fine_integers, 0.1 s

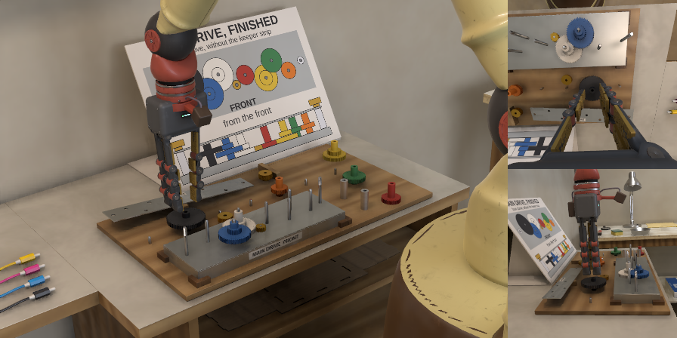R 649 -71 84, -1 0 -100, 30 95 0, 31. Camera -222 885 732, 54 -72 -43, -81 -59 -3
64889,-7150,8361,-4714,-30992,-20,3143

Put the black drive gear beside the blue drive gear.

64879,-7251,6838,-4724,-31055,-43,3142
